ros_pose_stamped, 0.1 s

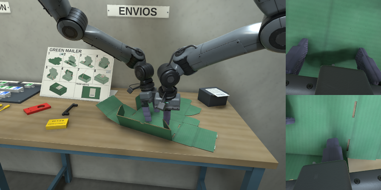R 318 -157 54, 18 0 -98, 25 -97 5, 0. L 408 -61 18, -1 -25 -97, -100 2 0, 94. Base. Camera -318 -326 435, 84 37 -38, 42 -91 3
right_pose: {position: {x: 0.3183, y: -0.1570, z: 0.0538}, orientation: {x: 0.988, y: 0.128, z: 0.088, w: 0.013}}
right_gripper: {position: 0.0000}
left_pose: {position: {x: 0.4081, y: -0.0607, z: 0.0178}, orientation: {x: 0.693, y: -0.709, z: 0.089, w: 0.092}}
left_gripper: {position: 0.0935}
base: {forward: 0.0000, left: 0.0000, turn_left: 0.000}

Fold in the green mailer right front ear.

right_pose: {position: {x: 0.3503, y: -0.1660, z: 0.0558}, orientation: {x: 0.994, y: 0.058, z: 0.088, w: 0.006}}
right_gripper: {position: 0.0003}
left_pose: {position: {x: 0.4079, y: -0.0597, z: 0.0090}, orientation: {x: 0.695, y: -0.707, z: 0.092, w: 0.092}}
